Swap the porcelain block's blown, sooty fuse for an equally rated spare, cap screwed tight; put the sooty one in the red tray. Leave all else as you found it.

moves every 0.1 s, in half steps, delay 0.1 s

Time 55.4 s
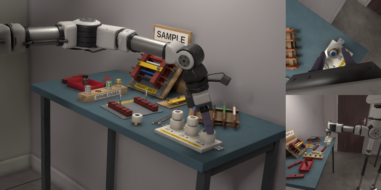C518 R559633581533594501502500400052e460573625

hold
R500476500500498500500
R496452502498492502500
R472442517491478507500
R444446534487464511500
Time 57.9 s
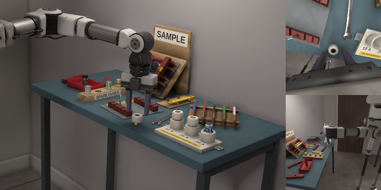C518 R504637617500600500594500465052e423572659

R500524500
R500522500
R500514500
hold
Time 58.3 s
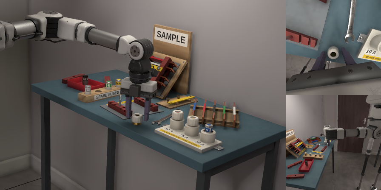C518 R504642617500600500594500465052e423574659

hold
R500500500500500500460
R500500500500500500460
R500500500500500500460
hold
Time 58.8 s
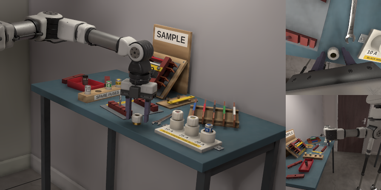C518 R504642617500600500594500465039e423574659

R500500500500500500461
hold
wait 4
R500474500500494500500
R500446500500486500500
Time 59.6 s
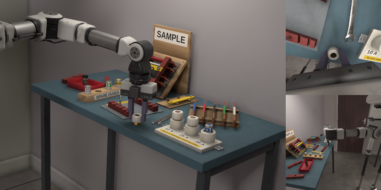C518 R504642617500600500594500465033e423573659

R506418497500472500500e504468496
R517406488500460500500e515462490
R544422471500456502500e547460471
R572450454500454502500
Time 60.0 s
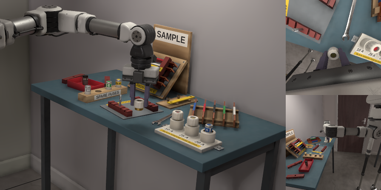C518 R507624615500600500599500488033e427565656

R589476443500454500500
R595494440500454500500
R595502440500454500500
R595502438500454498500
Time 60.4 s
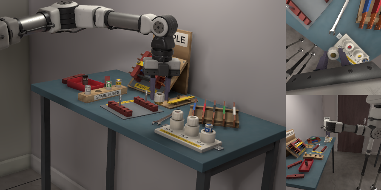C518 R526620603499600500597501522033e447563641

R595502438500454498500
R595502440500452500500
R595506442500454500500
R589510445502458498500
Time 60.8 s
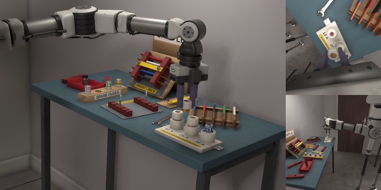C518 R546619589499600499584501555033e463564618

R565520459502466498500
R539526474502476498500
R519520492500486498500
hold
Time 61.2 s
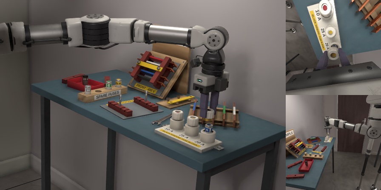C518 R558623581500600500569500572033e470568602

hold
hold
R500510500500494500500
R500518500500486500500
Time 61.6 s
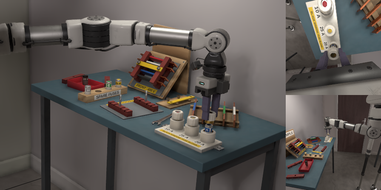C518 R558624581500600500568500573033e470568603

R500520500500482500500
R500518500500482500500
R500520500500482500500
R500520500500482500500
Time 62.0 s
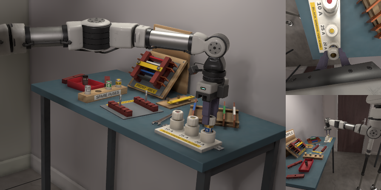C518 R558628581500600500558500582033e470570603

R500520500
R500516500
R500508500
hold
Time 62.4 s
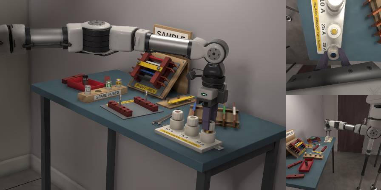C518 R558631581501600500553500585033e470571603

hold
R500506500500546500500
R500506500500592500500
R500506500500612500500
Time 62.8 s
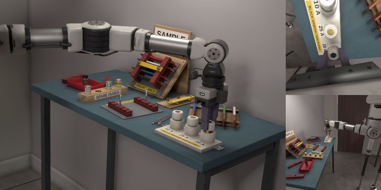C518 R558631581500600500577500564033e470572603

R500506500500614500500
R500506500500614500500
R500506498500614500500
R500506500500614500500
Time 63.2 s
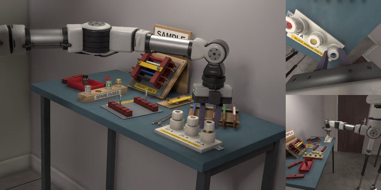C518 R558631581500600500599500486033e470572602

R500506500500614500500
R500506500500614500500
R500506500500616498500
R500506500500616498500
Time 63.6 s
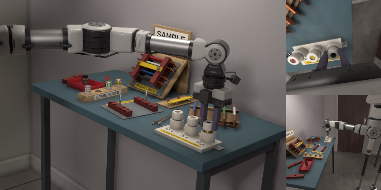C518 R558631581500600500556500417033e470572602

R500506500498614500500
R500506500498614500500
R500506500498614500500
R500506500498614500500
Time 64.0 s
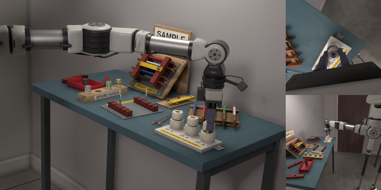C518 R559632581500600501475500403033e470573602

R500506500498614500500
R500506500498614500500
R500506500498614500500
R500506500498614500500
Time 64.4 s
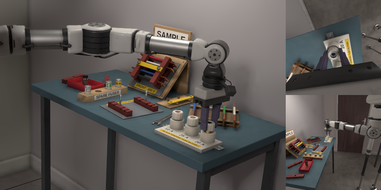C518 R558632581500600501412500453033e470573602

R500506500498614500500
R500506500500614500500
R500506500500614500500
R500506500498616500500
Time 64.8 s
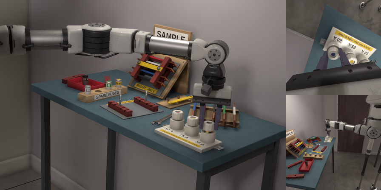C518 R558632581500600500406500534033e470573602

R500506500500616500500
R500506500500614500500
R500506500498614500500
R500506500498614500500
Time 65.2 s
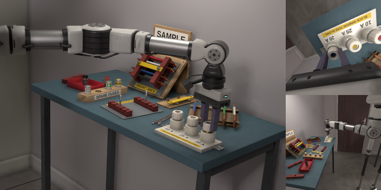C518 R558632581500600500463500593033e470573603

R500506500498606500514
R500506500498568500500
R500506500498526500500
hold
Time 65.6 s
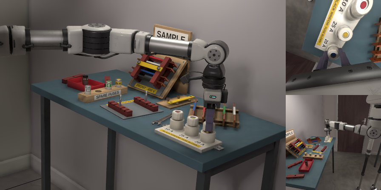C518 R558632581500600500512500599033e470573603

hold
R500500498500502500500
R500498498500494500500
R500498500500454500500
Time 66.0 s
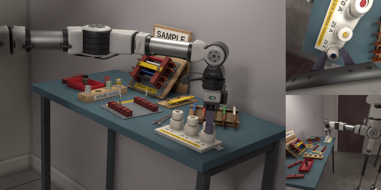C518 R558633581500600500511500599047e470574603

R500500500500412500500
R500500500500392500500
R500500500500388500500
R500500500500386500500
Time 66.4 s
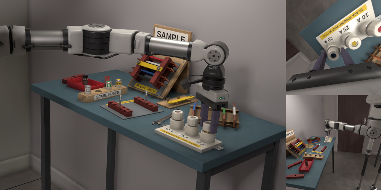C518 R558633581500600500442500581047e470573603

R500500500500388500500
R500498500500388500500
R500498500500388502500
R500500500500388502500
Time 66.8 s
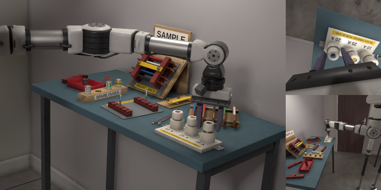C518 R558632581500600500401500511047e470573603

R500500500500388500500
R500500500500386500500
R500500500500386500500
R500500500500388500500
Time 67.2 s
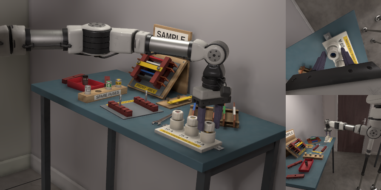C518 R558632581500600500425500433047e470573603

R500500500500388500500
R500500500500388500500
R500500500500388500500
R500500500500388502500
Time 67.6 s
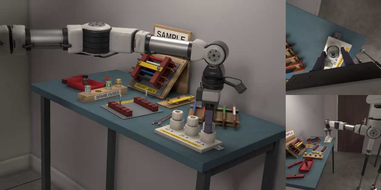C518 R558632581500600500499500400047e470572603

R500500500500388502500
R500498500500388500500
R500498500500388500500
R500500500500386500500
